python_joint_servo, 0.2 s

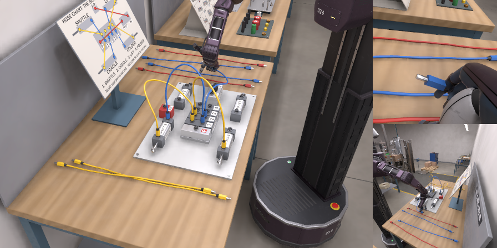R joints 74 38 -133 71 80 -73 -146, 416 -387 918, 28 -39 -87, -92 -36 -14, 21, tips 13 20 104, 11 70 104, 5 37 62, -8 34 54, -18 32 50. Torso joints 872. Base. Camera 1180 922 1839, -35 -69 -64, -89 46 -1
arm.servo_j([1.284, 0.672, -2.317, 1.240, 1.389, -1.274, -2.541])
arm.gripper.move(0.021)
arm.move_thumb(0.013, 0.020, 0.104)
arm.move_index(0.011, 0.070, 0.104)
arm.move_middle(0.005, 0.037, 0.062)
arm.move_ring(-0.008, 0.034, 0.054)
arm.move_little(-0.018, 0.032, 0.050)
torso.move(0.872)
base.move(0.000, 0.000, 0.000)

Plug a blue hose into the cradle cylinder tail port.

arm.servo_j([1.280, 0.663, -2.315, 1.249, 1.387, -1.278, -2.524])
arm.gripper.move(0.018)
arm.move_index(0.012, 0.064, 0.105)
arm.move_ring(-0.008, 0.035, 0.055)
